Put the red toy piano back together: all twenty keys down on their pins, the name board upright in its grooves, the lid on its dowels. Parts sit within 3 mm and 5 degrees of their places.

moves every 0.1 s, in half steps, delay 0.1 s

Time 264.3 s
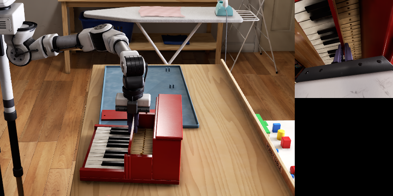C524 R490687598501600500600499494007e460630684

R500512500
R500512500
R500512500
R500510500
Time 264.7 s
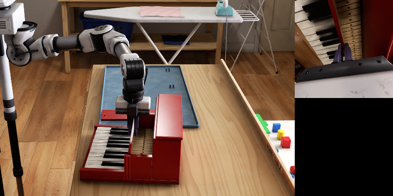C524 R490690598501600500600500494007e461631684

R500510500
R500510500
R500512500
R500510500
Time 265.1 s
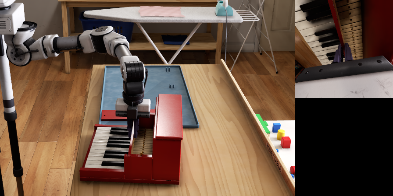C524 R490692598500600500600500494007e461632684

hold
hold
R500504500502500499513
hold
hold
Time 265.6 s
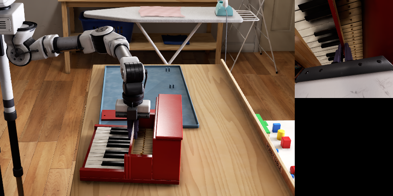C524 R489692598501600500600499494007e461633685

hold
hold
R500500500500500500500
R500494500
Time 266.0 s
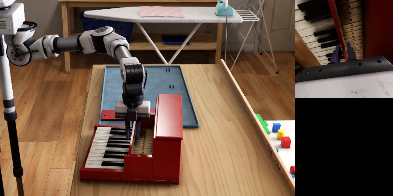C524 R489693598501600500600499494020e461633684

R500484500
R500472506
R496462520
R492460541500510500518
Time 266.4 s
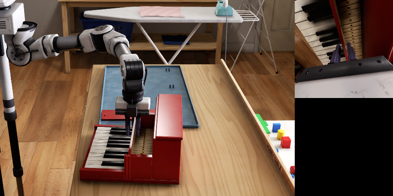C524 R489689599501600500600499494020e461631685

R484466568500528500500
R482474589500546500500
R480480596499560502500
R480486596501570502500
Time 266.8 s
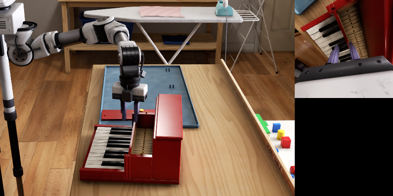C524 R486682614502600500596498471038e462626699

R481492592502572501500
R480498588500572500500
R481506584499572502500
R483512585501572502500
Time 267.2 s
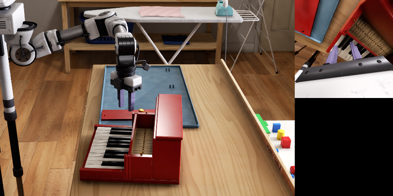C524 R482681633501600499568499427038e461626719

R482520589501572502500e481516584
R481526592502570501500
R480534594500566500500
R480540594500552500500
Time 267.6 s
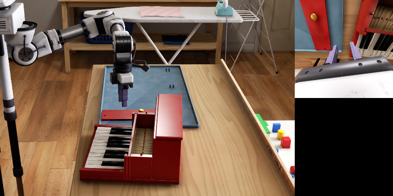C524 R478685652501600500524500403038e457630738

R480544594501532502500
R483544587502514501500
R485542573
R488536553
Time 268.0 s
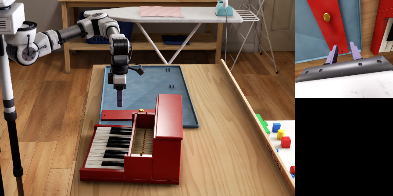C524 R475694671501600500503500400038e449636756

R493528531
R497518516
hold
hold
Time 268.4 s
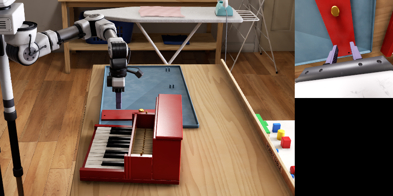C524 R473700677500600500503500400038e445640763

hold
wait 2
R510502501
R523502500
R542502500
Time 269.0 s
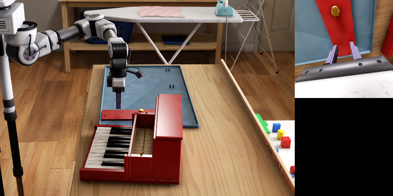C524 R474700677500600500503500400038e445640763

R560502501
R570506504
R572508505
R562512502
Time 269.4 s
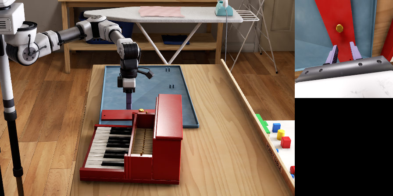C524 R485700677500600500503500400038e447641760

R548516502500500500500
R529526502
R512530501
R502526499
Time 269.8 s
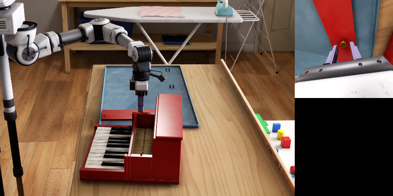C524 R496704678500600500503500400038e450643756

R500518500
hold
R500502500
hold
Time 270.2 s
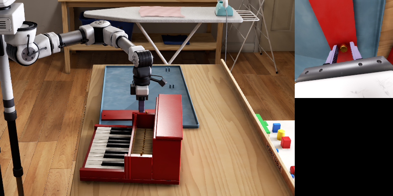C524 R496708678500600500503500400038e450645756

R500500500500500500462
hold
hold
hold
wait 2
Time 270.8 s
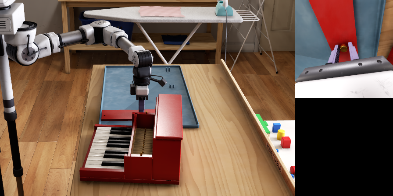C524 R496708678500600500503500400022e450645756

hold
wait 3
R500488500
R501470498
R498444491
